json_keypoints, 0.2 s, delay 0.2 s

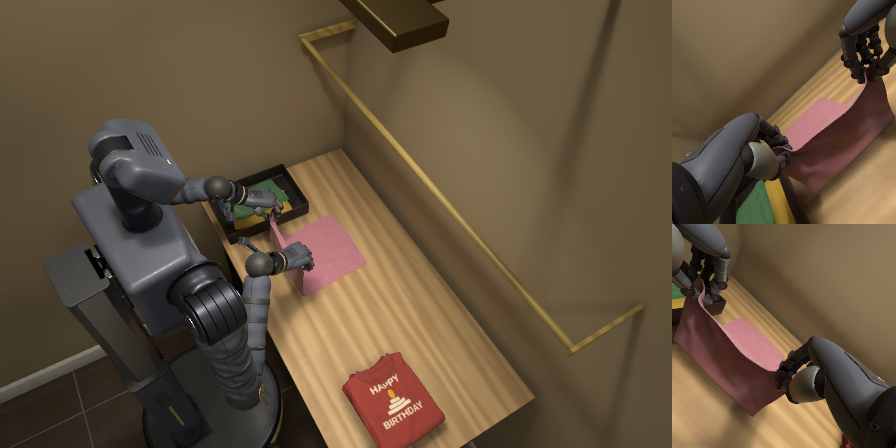R 398 -40 964, 22 4 -97, 97 9 22, 0, tips 16 43 123, 21 56 126, 4 56 125, -12 50 122, -28 53 109. L 431 146 965, 20 -12 -97, -89 40 -23, 0, tips 15 -46 121, 21 -57 125, 4 -56 124, -13 -53 121, -28 -55 109. Base. Camera -48 -697 2248, 39 44 -81, 78 -62 4
{"right": {"points": [371.8, -44.0, 1081.3, 388.7, -40.6, 962.1, 408.1, -38.9, 966.6], "thumb": [16.0, 43.5, 122.6], "index": [20.7, 56.4, 125.9], "middle": [4.4, 56.5, 124.8], "ring": [-12.0, 50.4, 122.0], "little": [-28.0, 52.8, 108.9]}, "left": {"points": [406.6, 160.3, 1081.9, 421.9, 150.0, 962.9, 439.7, 142.0, 967.6], "thumb": [14.8, -45.9, 121.0], "index": [20.6, -56.5, 124.6], "middle": [3.6, -56.3, 123.9], "ring": [-12.9, -53.0, 121.3], "little": [-27.9, -54.9, 109.4]}, "base": [0.0, 0.0, 0.000]}

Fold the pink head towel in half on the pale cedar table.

{"right": {"points": [431.7, -51.9, 1093.4, 436.0, -46.8, 973.2, 455.8, -45.1, 975.6], "thumb": [16.9, 54.5, 118.4], "index": [20.1, 45.1, 121.7], "middle": [4.6, 52.5, 122.8], "little": [-28.0, 52.7, 108.9]}, "left": {"points": [466.5, 149.3, 1094.4, 469.4, 142.9, 974.2, 487.5, 134.8, 976.7], "thumb": [16.4, -53.1, 118.1], "index": [20.9, -49.9, 122.3], "middle": [3.7, -55.7, 123.4], "ring": [-12.9, -52.9, 121.3]}}
